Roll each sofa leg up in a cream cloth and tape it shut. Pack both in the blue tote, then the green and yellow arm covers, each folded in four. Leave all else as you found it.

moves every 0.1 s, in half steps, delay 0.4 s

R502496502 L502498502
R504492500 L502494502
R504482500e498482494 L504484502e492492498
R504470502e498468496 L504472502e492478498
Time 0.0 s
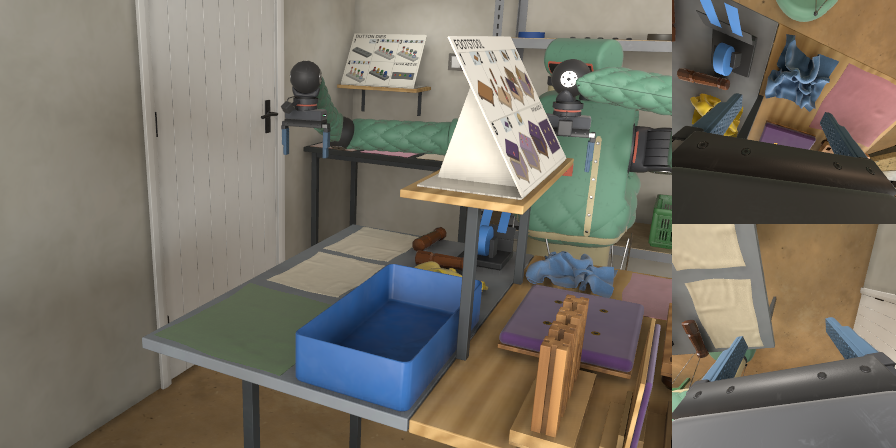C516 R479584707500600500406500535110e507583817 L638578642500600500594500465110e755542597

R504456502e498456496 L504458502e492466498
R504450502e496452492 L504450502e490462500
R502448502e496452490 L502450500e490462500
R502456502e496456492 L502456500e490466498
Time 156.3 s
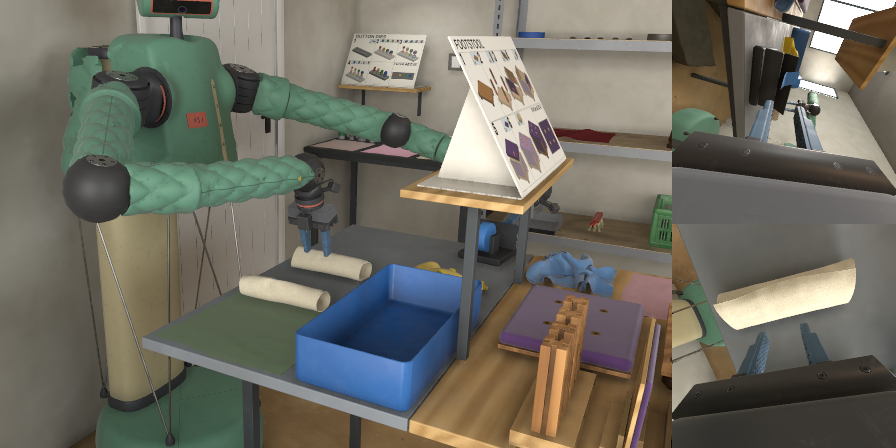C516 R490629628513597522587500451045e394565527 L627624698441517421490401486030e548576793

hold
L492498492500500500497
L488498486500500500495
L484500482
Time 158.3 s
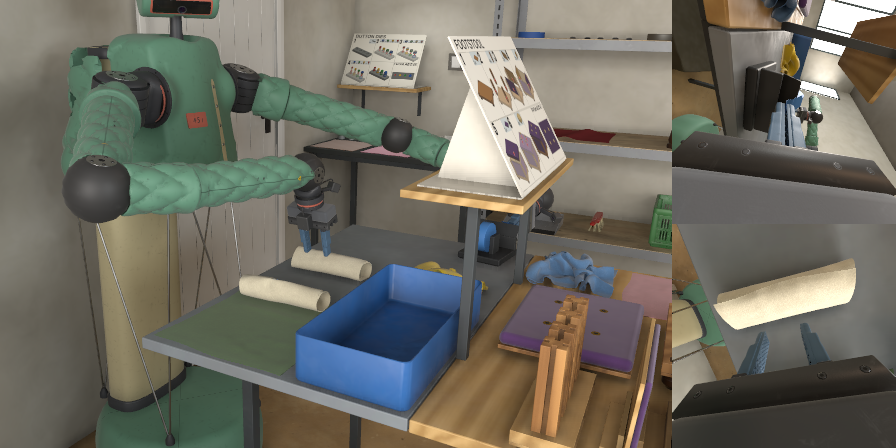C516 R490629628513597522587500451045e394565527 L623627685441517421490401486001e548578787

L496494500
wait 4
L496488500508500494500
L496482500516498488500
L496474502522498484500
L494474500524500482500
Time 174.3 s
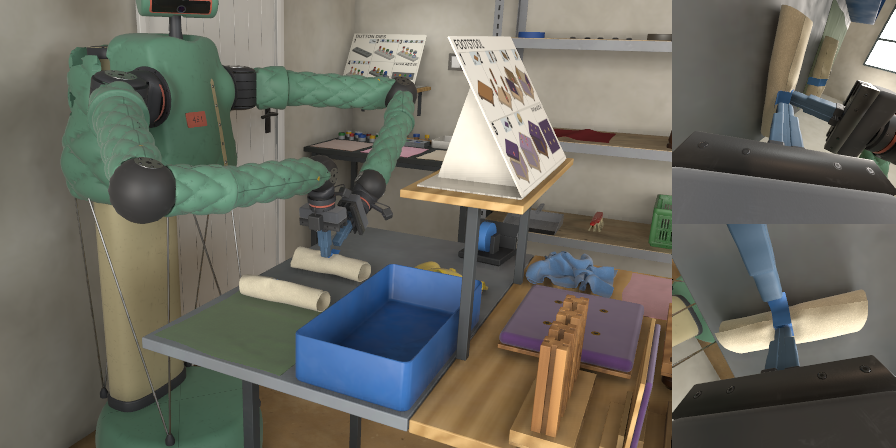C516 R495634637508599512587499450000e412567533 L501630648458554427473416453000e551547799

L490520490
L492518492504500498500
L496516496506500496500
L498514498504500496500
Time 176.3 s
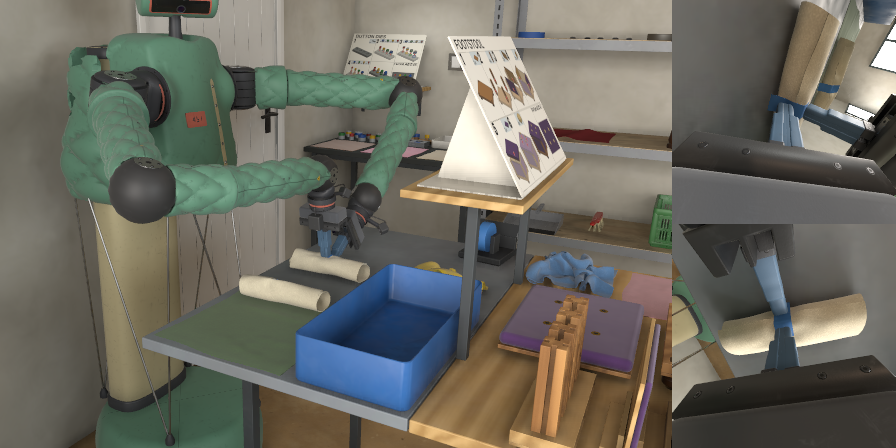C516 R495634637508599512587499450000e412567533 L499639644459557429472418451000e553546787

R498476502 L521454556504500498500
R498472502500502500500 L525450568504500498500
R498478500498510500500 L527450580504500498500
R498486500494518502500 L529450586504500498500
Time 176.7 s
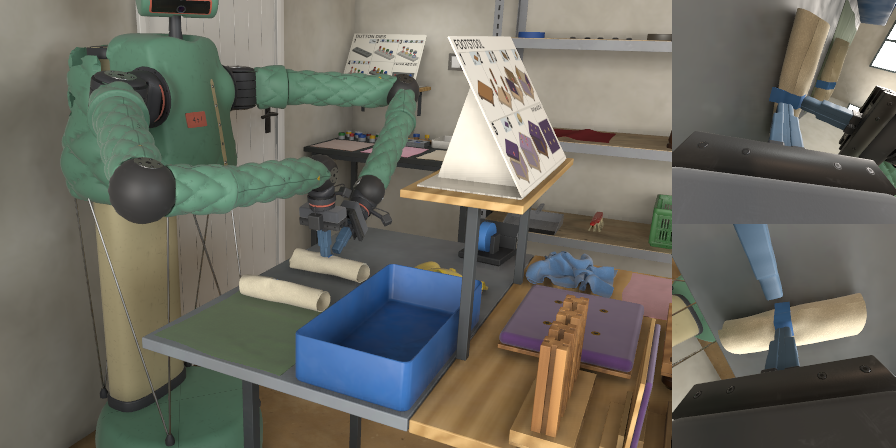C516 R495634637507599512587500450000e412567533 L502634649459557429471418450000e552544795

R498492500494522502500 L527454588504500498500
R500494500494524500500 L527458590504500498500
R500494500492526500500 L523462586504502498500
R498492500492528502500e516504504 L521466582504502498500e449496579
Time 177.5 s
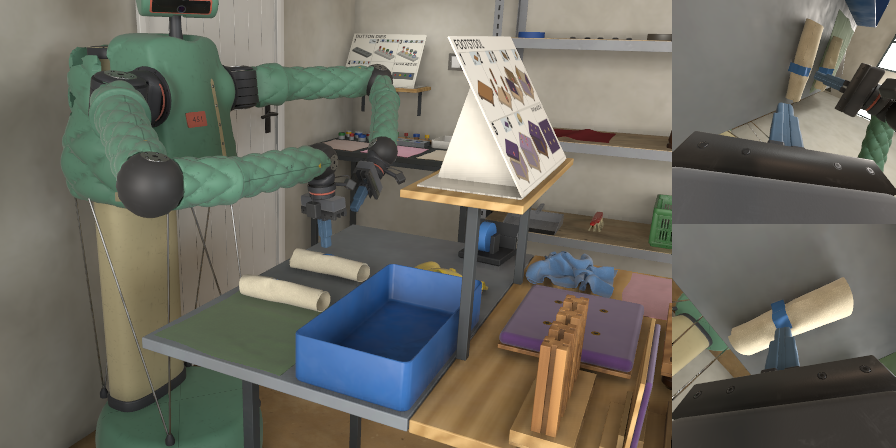C516 R495628637508600504573496431000e415565534 L514615684461562432469422446000e533539838

R500492498492532502500
R500492500490532502514
R500492504490534500500
R498492504492534500519
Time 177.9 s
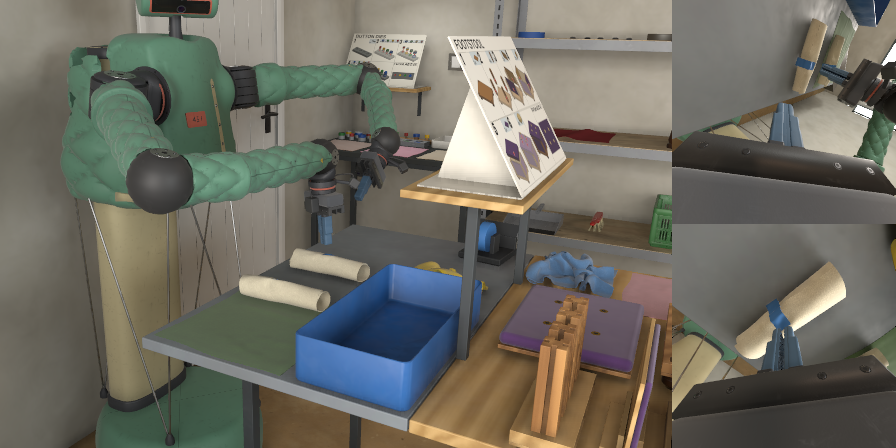C516 R495626637508600496554492416010e419564536 L517612695462564433468423445000e524538851

R498494504492534502500
R500496506490532502509
R502498504490534500500e534504520
R502498504492534500509
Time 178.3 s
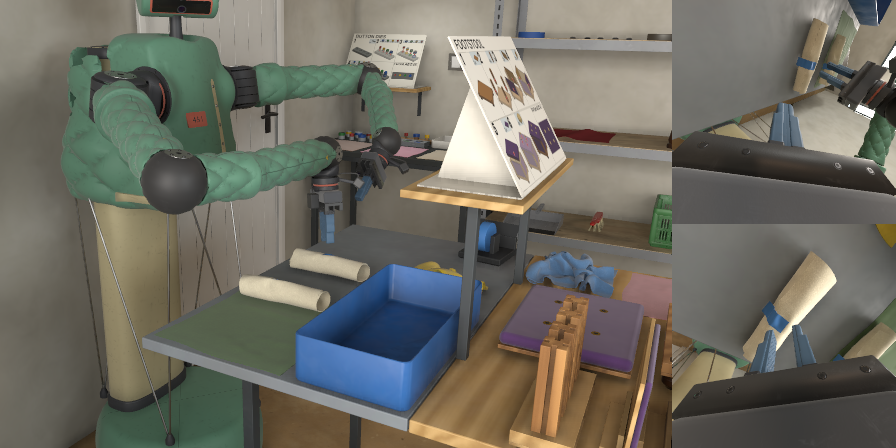C516 R496625638505599488532487406032e425564539 L517612695461564434468423445000e524538851

R500498504492532502500e528502516
R498500506492530502509e532484516
R498500506490532500500e536462514
R498500504492532500508e534462516
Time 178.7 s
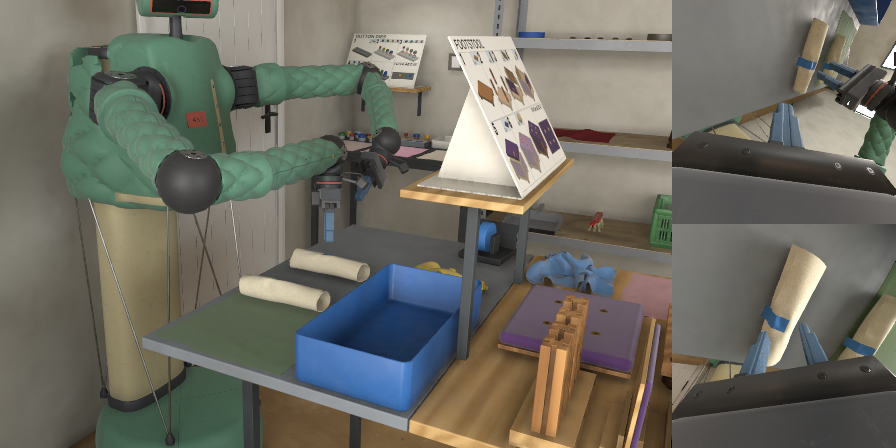C516 R497625639500598480507480402050e430565542 L517612695461564434468423445000e524538851

R500500504492530500500e530476516
R498500504492528502509e528476514
R498502504494528502500 L496496498
R498502504494526500509e524484516
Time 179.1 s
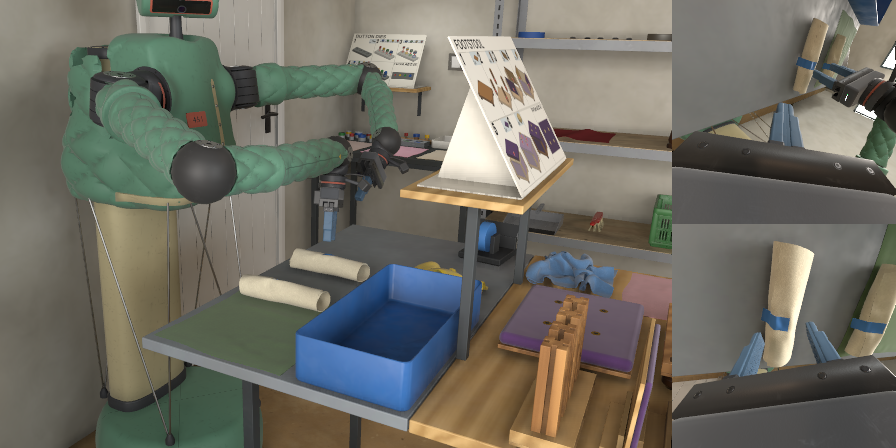C516 R497625640494596474484474405067e437561545 L517612695461564434468423445000e524538851

R498500502494524500500e524478516
R498498502494522500500e524474516
R498500502
hold
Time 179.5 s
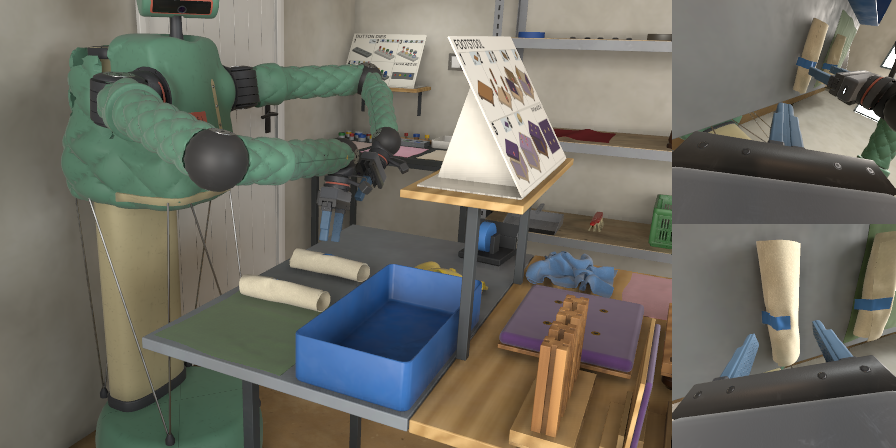C516 R497626641487595471464469412085e442556548 L517612695461564434468423445000e524538851

hold
hold
hold
R498508498
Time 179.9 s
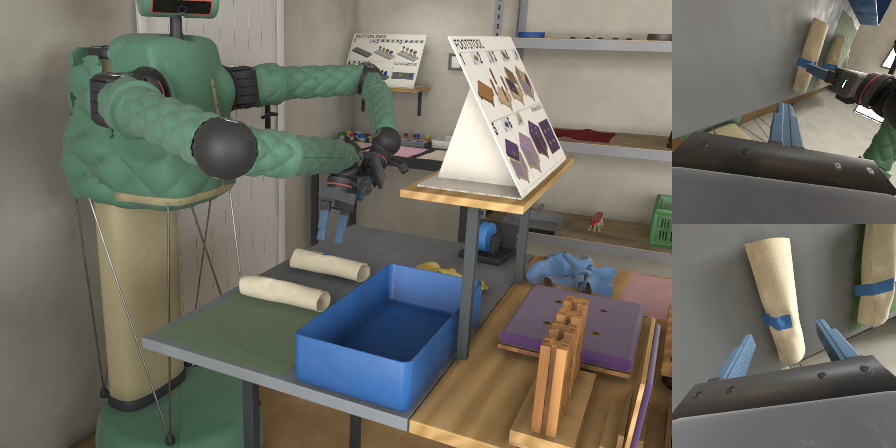C516 R497626642483594470454466418085e446551550 L517612695461564434468423445000e524538851

R496518494
R494526492500502500500
R494530490e498516500
R496534490e498518500
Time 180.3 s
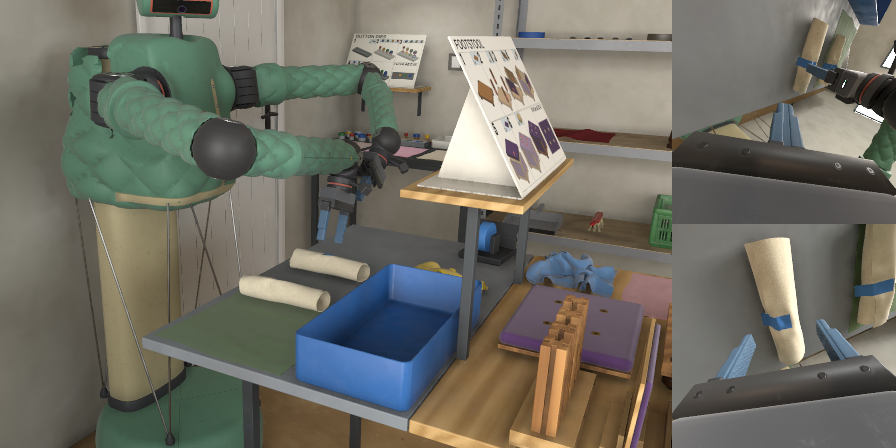C516 R497627641484594470454466418085e445551550 L517612695461564434468423445000e524538851

R496532490e498516500
R494528492
R496522494500500500489
R496514496
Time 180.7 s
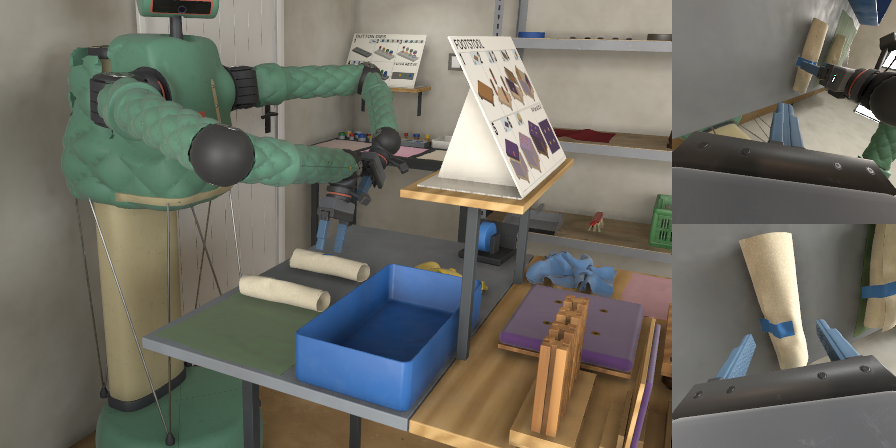C516 R497633640483594470453466419085e444554549 L517612695461564434468423445000e524538851

R496506496500500500477
R496502496
R496502496500500498489
R496502496
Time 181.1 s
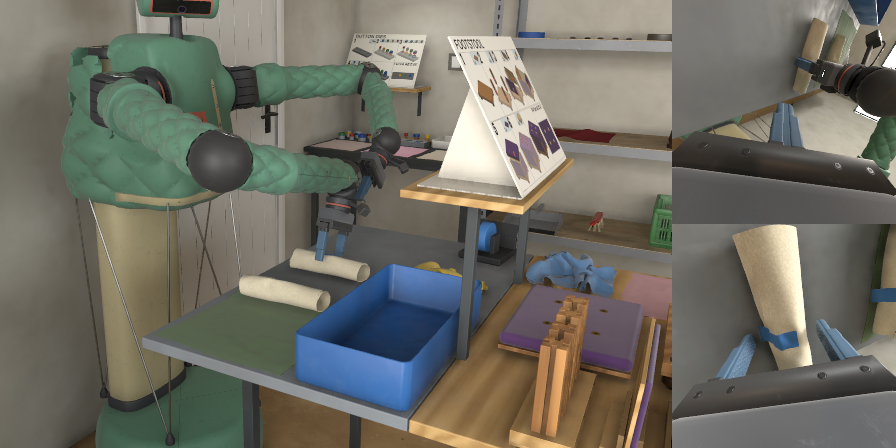C516 R496639638483594470453465419082e444556549 L517612695461564434468423445000e524538851

R496502496500500500490
R496502496
hold
R496502498500500500490
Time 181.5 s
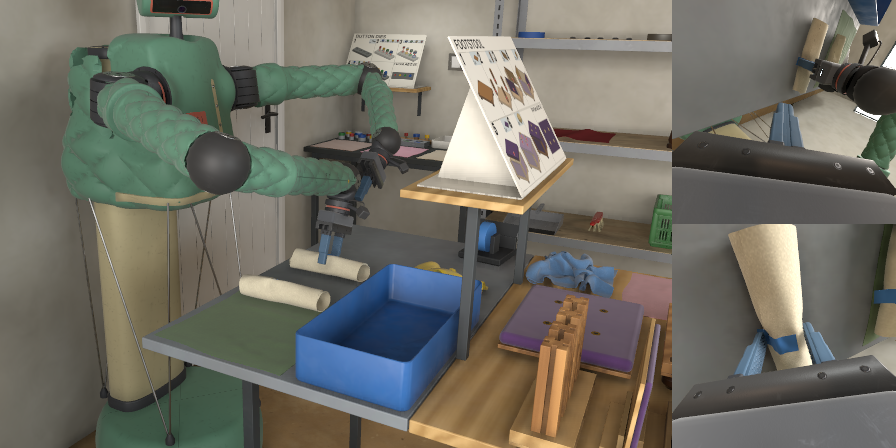C516 R496640637483594470453466419051e443557549 L517612695461564434468423445000e524538851

R498502498500500500490
R498502498500500500490
R496502498500500500490
R496502498500500500490
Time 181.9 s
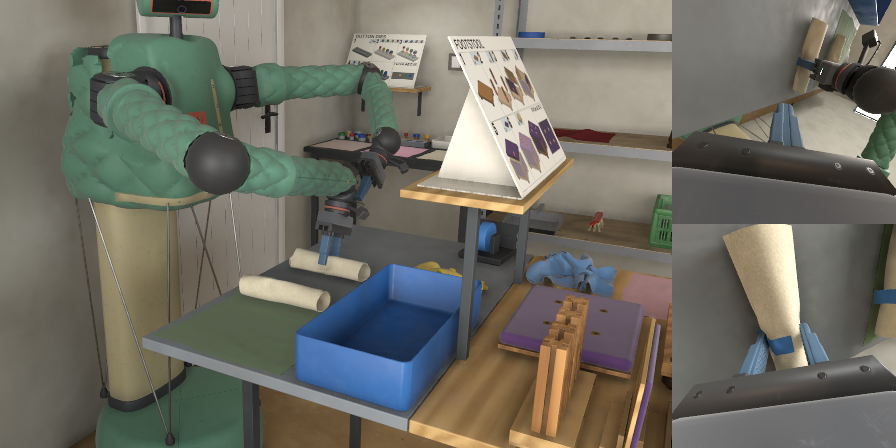C516 R496641637483594470453466419042e443557549 L517612695461564434468423445000e524538851

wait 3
R498496498
R498488500
R498480500
R498474500
R498472502
R498472504
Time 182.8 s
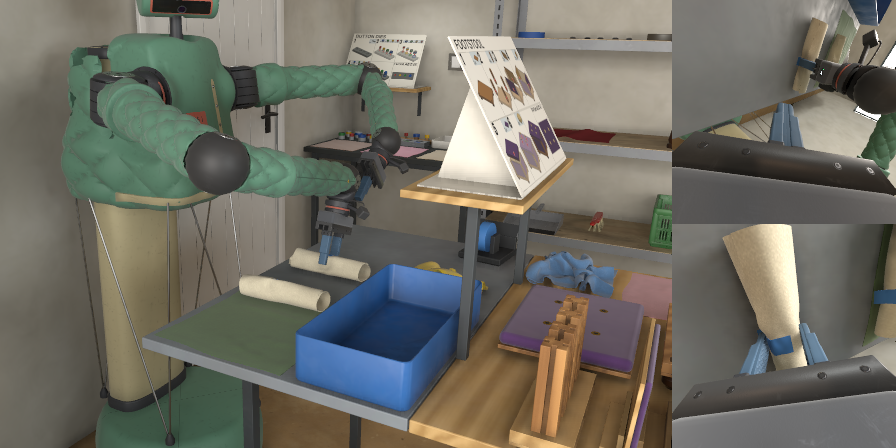C516 R496640637483594470453466419042e443557549 L517612695461564434468423445000e524538850

R500474502
R500474502
R498476502
R498480502
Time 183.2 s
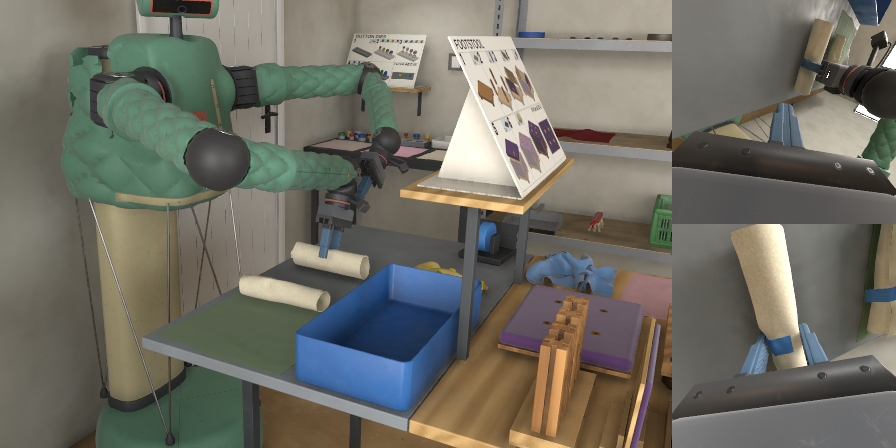C516 R496636637483594470453466419041e443555548 L517612695461564434468423445000e524538851

hold
R498494500
hold
hold
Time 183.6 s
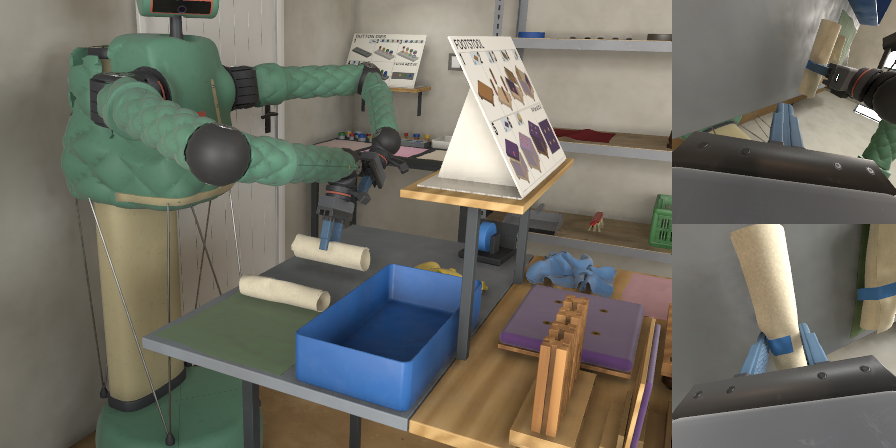C516 R496631638483594470453466419041e443553548 L517612695461564434468423445000e524538851

R488476484500488500500
R478456468498476500500e474460478
R473448456496474498500
R471452448496472498500
R471458442496470500500
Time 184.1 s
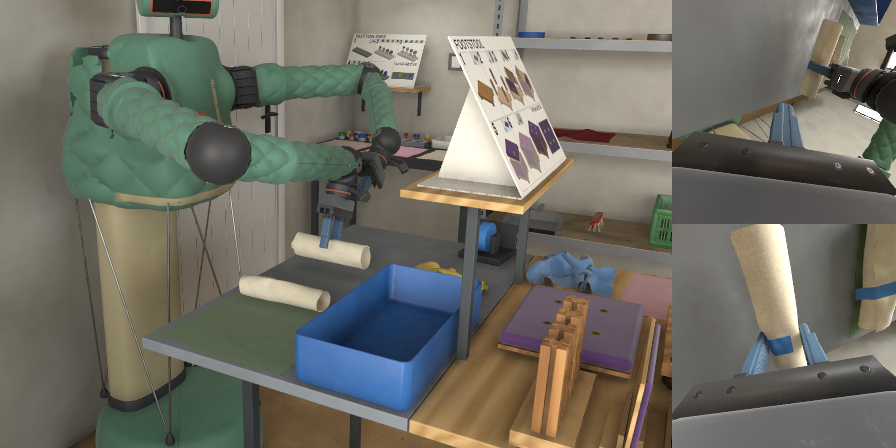C516 R496630638483594470454465418041e443552548 L517612695461564434468423445000e524538851

R471462436496468500500
R471464432496468500500e426466461
R471466426496468500500e418468463
R471470424496468498500e410474463
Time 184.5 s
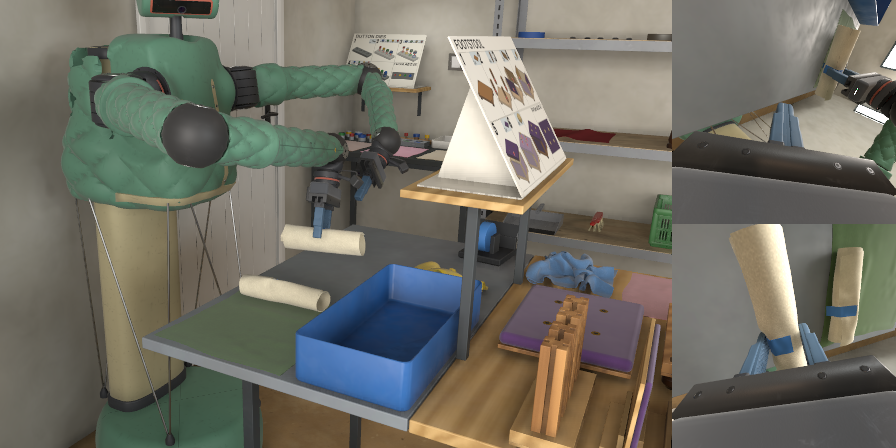C516 R491620628492593465472464411041e434544542 L516612695461564434468423445000e524538851

R471474418494466498500e402480465
R475474416494464498500e396482467
R475480414496464500500e392492473
R479478414496464498500e384494475
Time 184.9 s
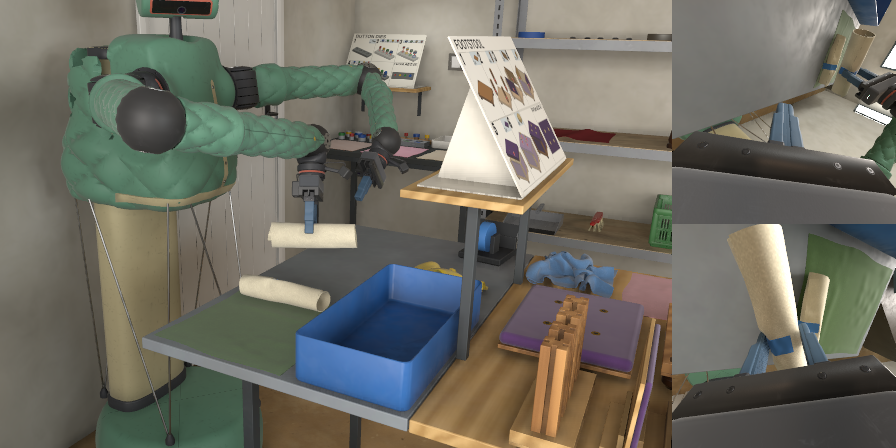C516 R485613612501592462494462408041e417536533 L517612695461564434468423445000e524539851

R479482414494464498500e386500481
R483484412494464500500e388502485
R487486410496464500500e390500491
R491488410496464498500
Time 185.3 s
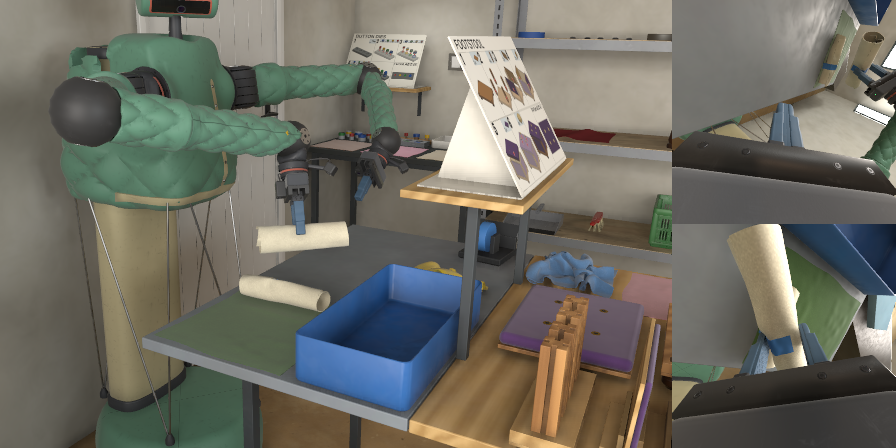C516 R480608594512591461519459411041e393532525 L517612694461564434468423445000e524538851

R495490412494464498500
R499492412494464498500
R505494414496464498500
R513496416496466498500
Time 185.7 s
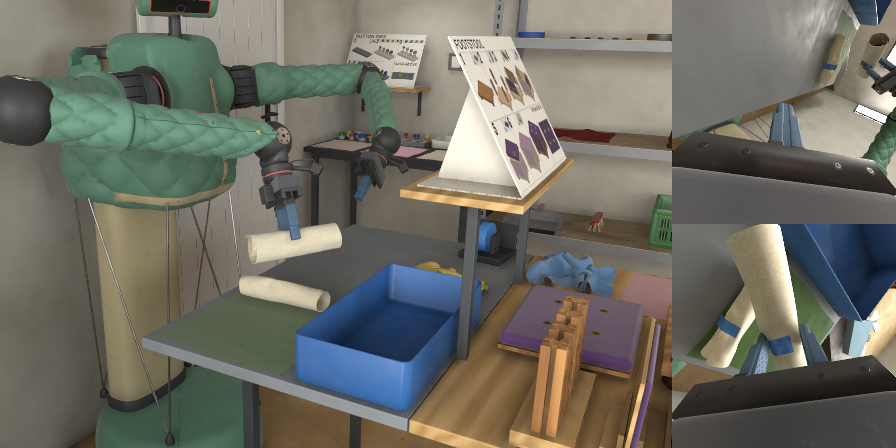C516 R477605574524590463542456421041e367532522 L516612694461564434468423445000e524538851

R519496422496466498500
R527498428496468498500
R533500430496468498500e498496500
R539502440496474498500e518492498 Le506504496
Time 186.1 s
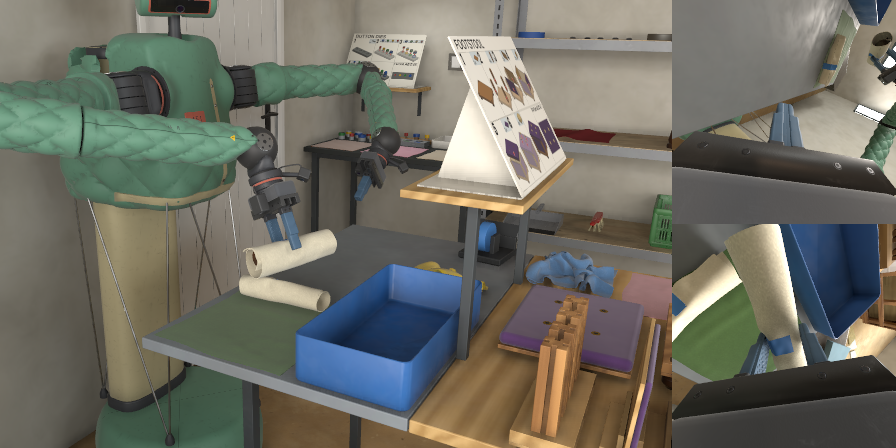C516 R478604555534588468561453436041e347535523 L516612694461564434468423445000e524538851

R545502449496482498500
R551502457498490498500
R550502465498496500500
R546506473
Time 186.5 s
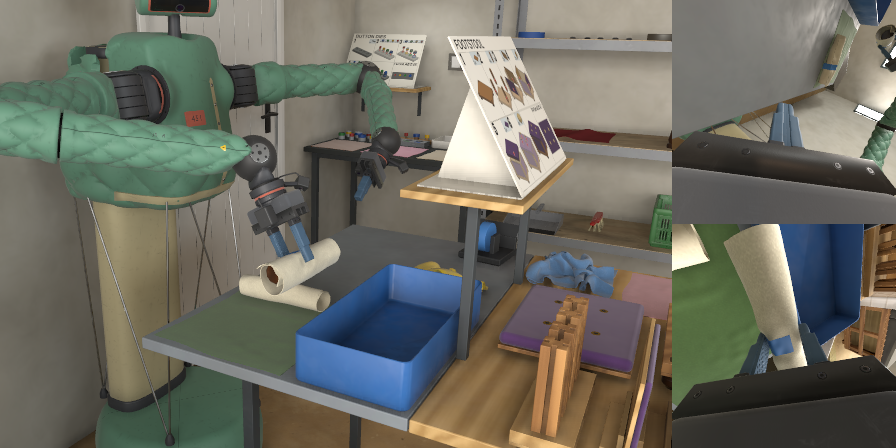C516 R485605539542587475574451454041e340536524 L516612694461564434468423444000e524538850

R542504479
R544508479e562492497
R548514477 Le506502494
R546518477
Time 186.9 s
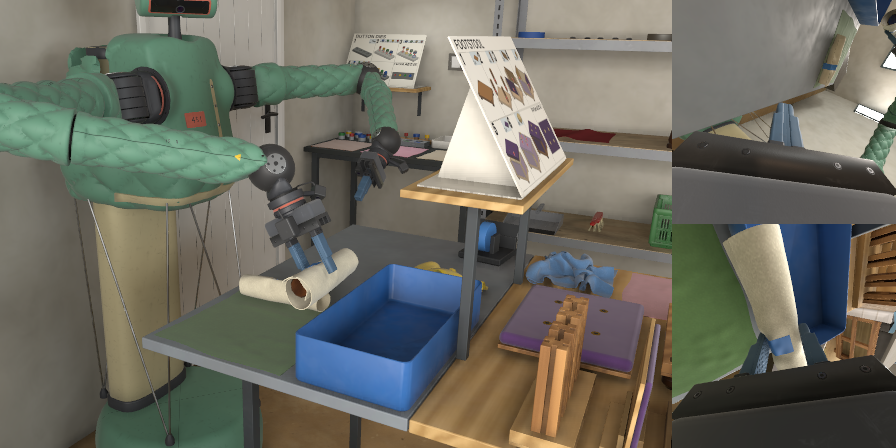C516 R496607529544587477577450460041e347535523 L516612694461564434468423444000e524539851

R544522477
R536528480
R530524484
R518514492
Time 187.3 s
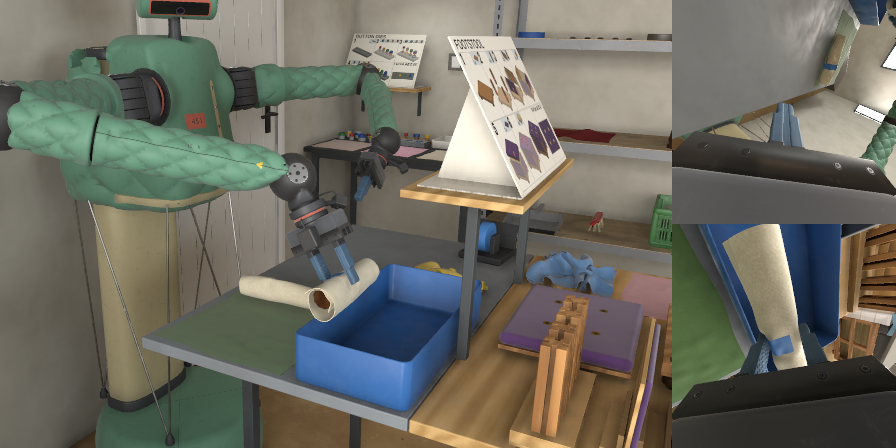C516 R506610524544587476577450460041e358533522 L516612694461564434468423445000e524539851

hold
hold
hold
hold
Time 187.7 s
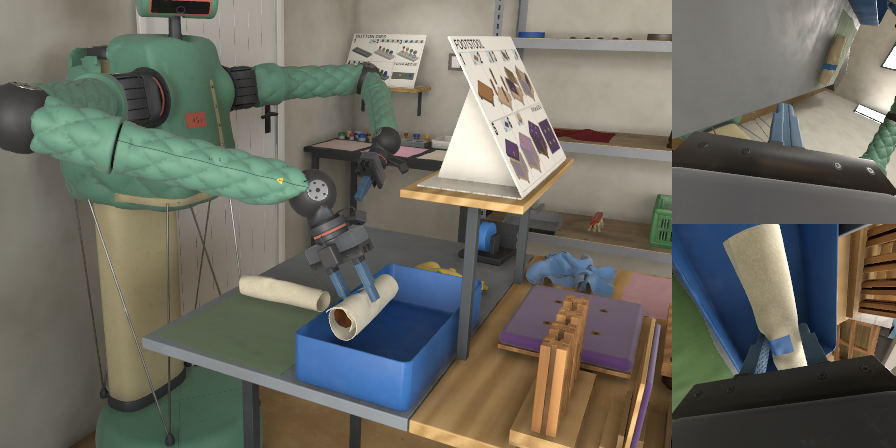C516 R514616520544587476577450460041e367534522 L517612694461564434468423444000e524539851

hold
R506506496
R514512492
R522520488
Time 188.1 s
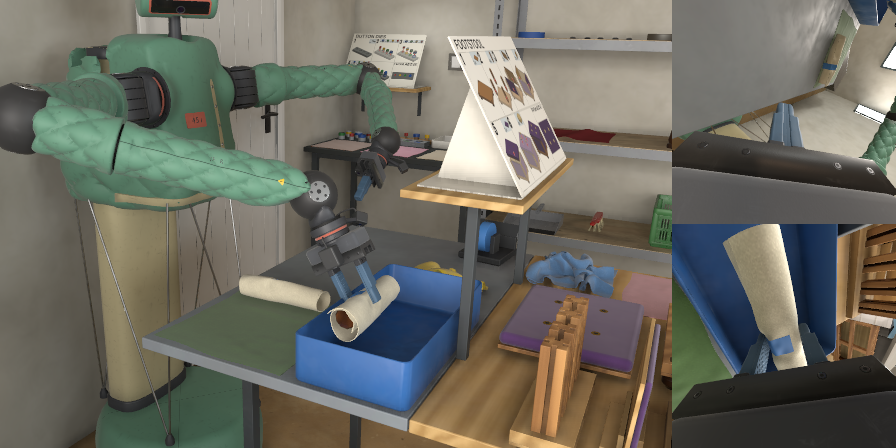C516 R514616520544586476577450460041e368535522 L516612694461564434468423445000e524539851

R528526486
R532532484
R532536484
R532538482
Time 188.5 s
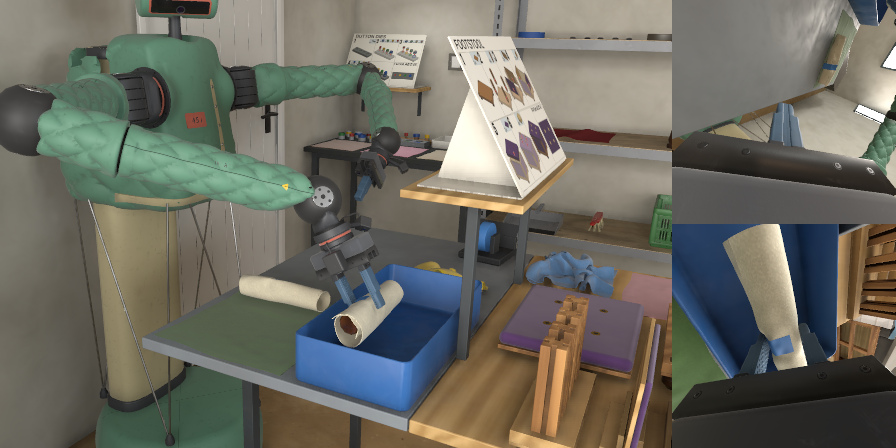C516 R517619518544587476577450460041e370535522 L516612694461564434468423444000e524539851

R530538484
R528536486
R524534488e550514507
R518528490
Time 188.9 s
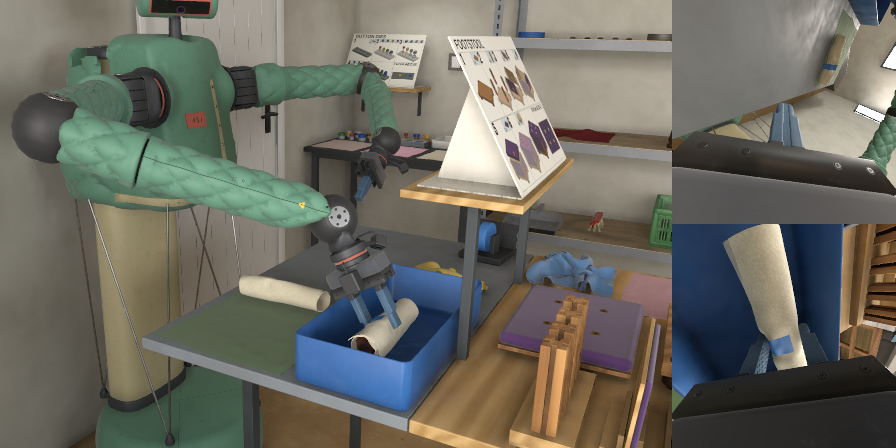C516 R524627514544587476577450460041e378538523 L517612694461564434468423444000e524539851

R514518494
R506510496
hold
hold
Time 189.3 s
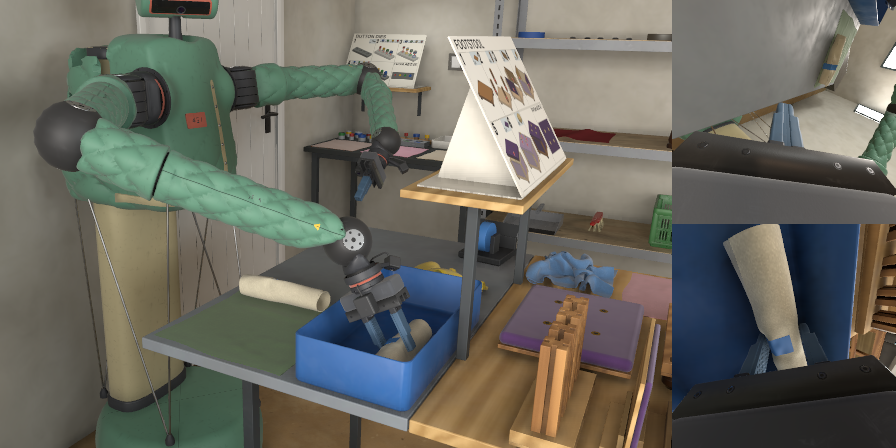C516 R530636511544587476577450460041e386542524 L516612694461564434468423444000e524539851

hold
R498500502
R498502502500500500510
R498498502500500500509
R498494502500500500519
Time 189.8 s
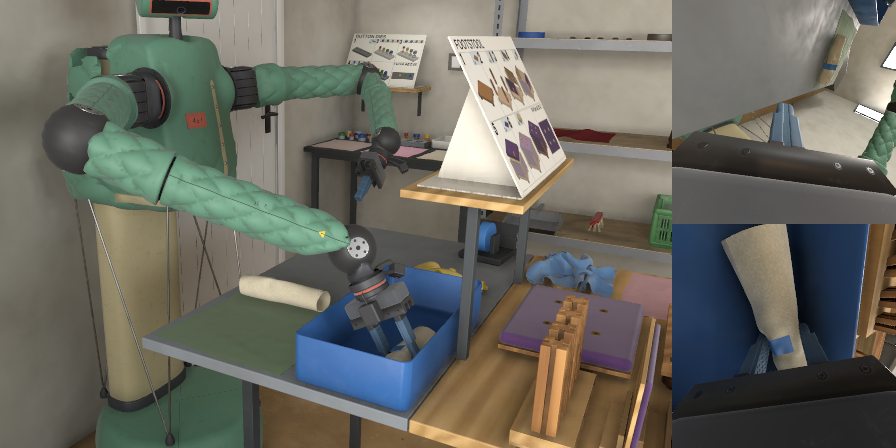C516 R532638510544586476577450460041e389543524 L516612694461564434468423445000e524539851

R498490502
R498490500
hold
R496492502
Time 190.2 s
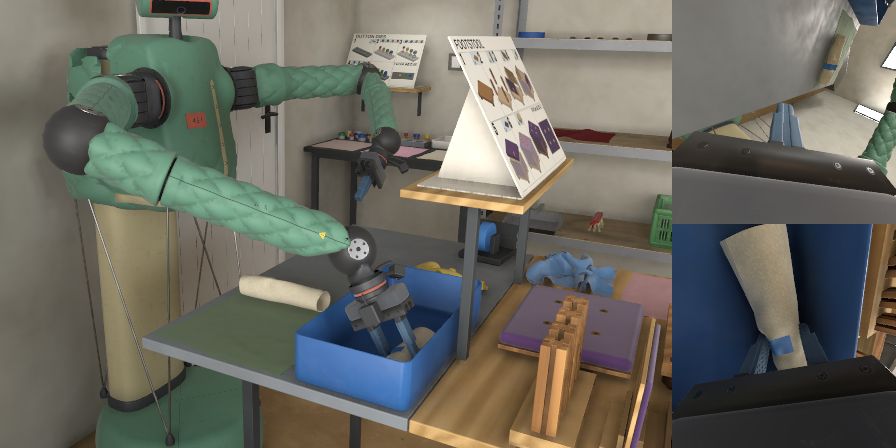C516 R532639510544586476576450460041e389543524 L517612694461564434468423445000e524539851

R484474510
R470452516
R462440522
R460438523e466480496
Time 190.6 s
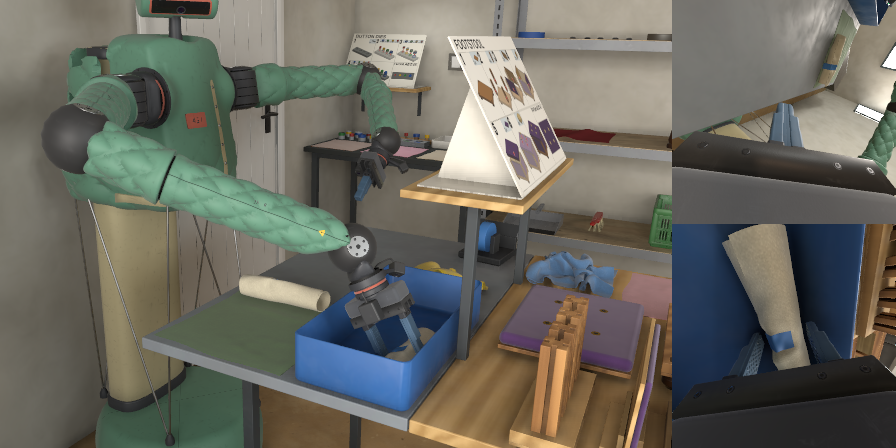C516 R532638510544586476576450460060e389543524 L516612694461564434468423445000e524539851

R456440525e462480496
R454440527e464476498
R452444529
R452444527
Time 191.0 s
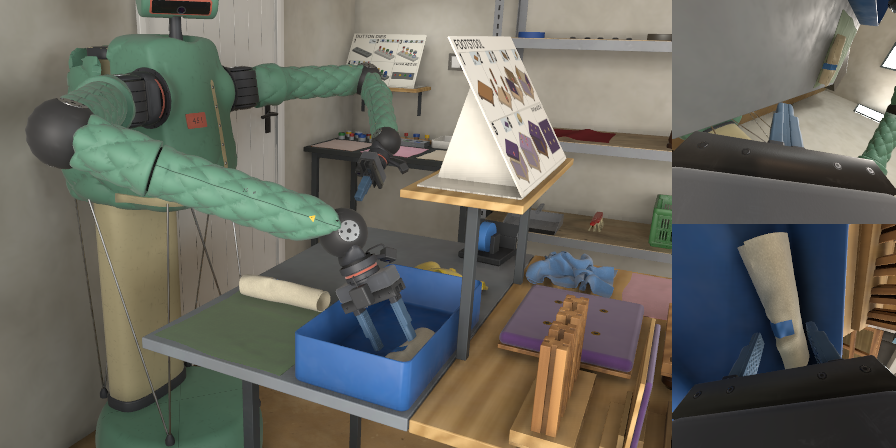C516 R527630513544586476576450460060e382540523 L516612694461564434468423445000e524539851

R456442525
R460454525
R474472516
hold
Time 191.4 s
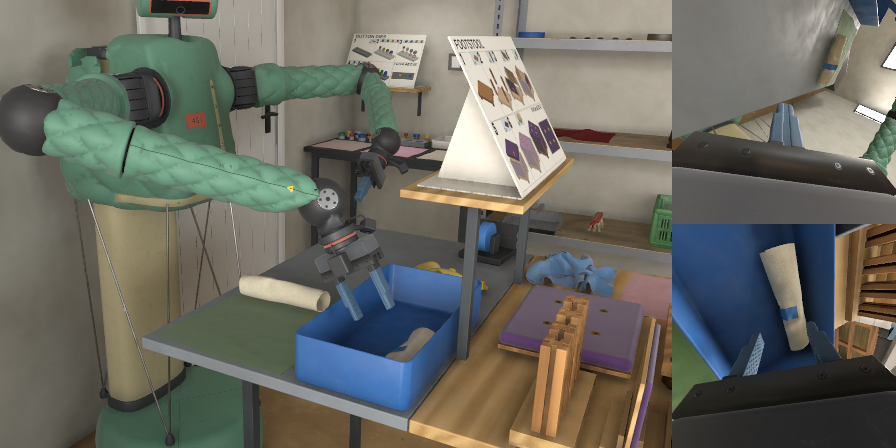C516 R517618519544586476576450460060e371535522 L516612694461564434468423444000e524539851

hold
hold
R482490512502510500500
R464484524504520500503
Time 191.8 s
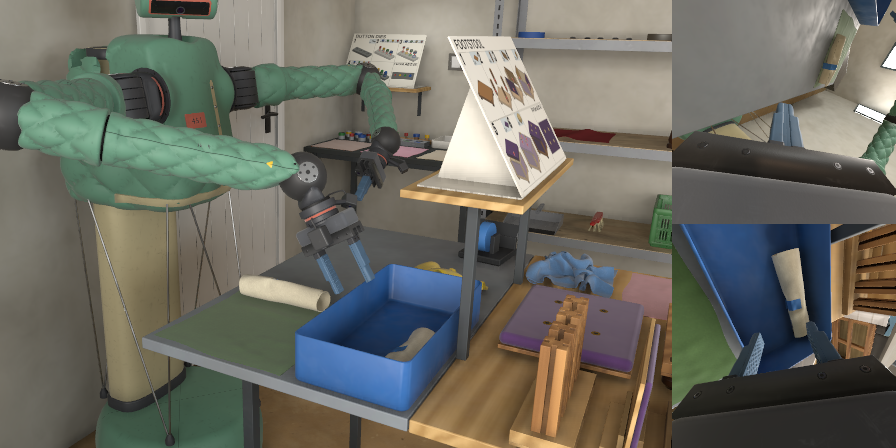C516 R509608523544586476576449460060e362533522 L516612694461564434468423445000e524539851

R458484531504526500500
R458486537502528500505e498496500
R459488541502530502500e506492500
R461490546504530502500e510494500
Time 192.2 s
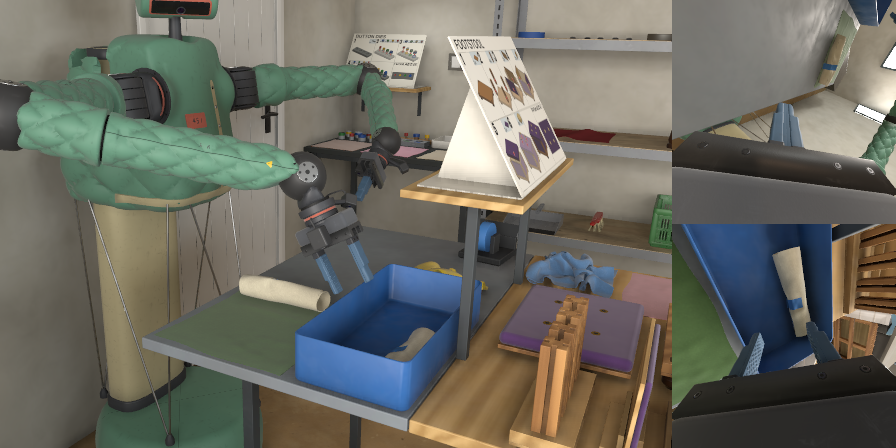C516 R508608524543587475575450457060e361533522 L517612694461564434468423444000e524539851

R463494552504530502500e516496500
R461494554504532502504
R461496558504534502500
R461498562506536502500
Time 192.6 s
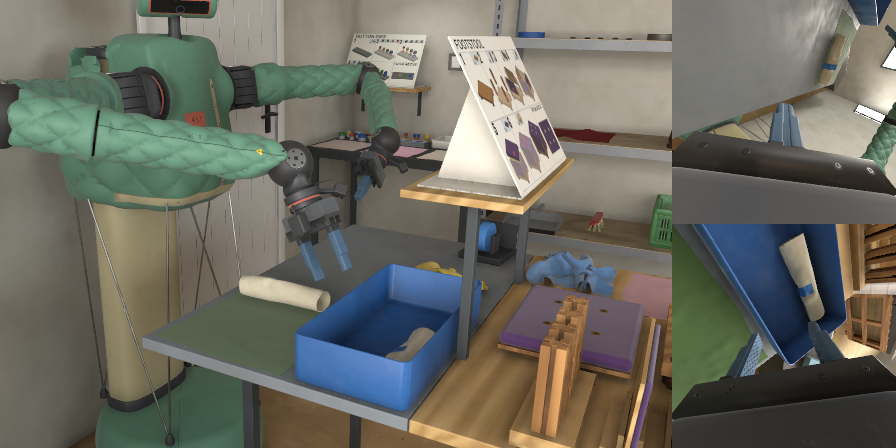C516 R499606531537587469565451441065e357532522 L516612694461564434468423445000e524538851

R463500564506536502500
R465502564504536502504
R467504566504536502500e548494501
R469508568504536502500
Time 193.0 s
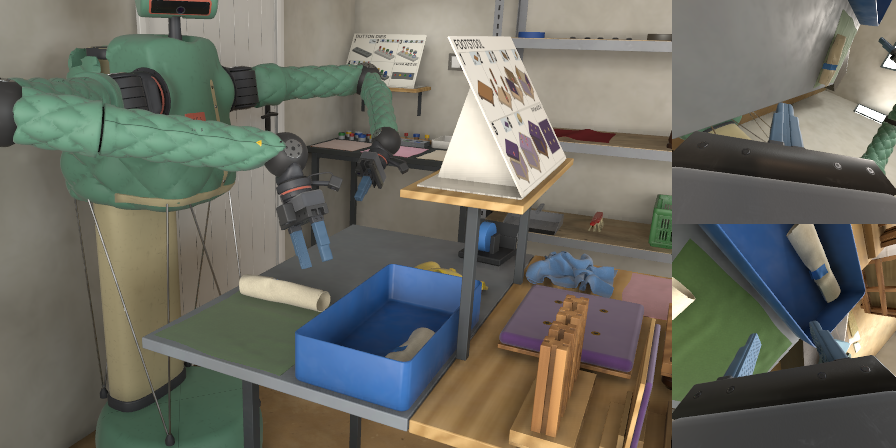C516 R491605543529589464549454426069e357532522 L516612694461564434468423445000e524539851

R471510566504536502500
R471512568506538502504
R473514566506536502500
R475518564504534502500e560506505
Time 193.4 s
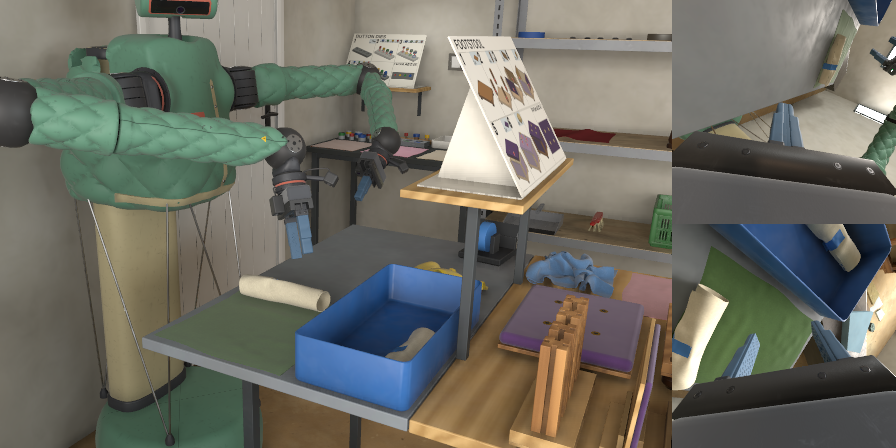C516 R483606557517590460527457414073e363532522 L516612694461564434468423445000e524539851

R477520562504534502500e562506507
R479524562504534502504e558514505
R483528556506532502500e552518505
R485530552506530500500e552518509
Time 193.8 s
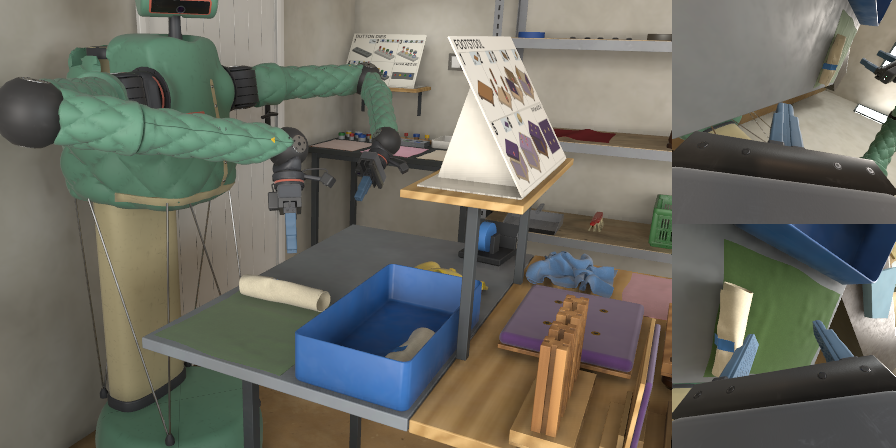C516 R477609571505592461503460408077e373533522 L517612694461564434468423445000e524539851

R485532546504530500500
R487534542504528502504
R492538534504526502500
R494536526502524500500
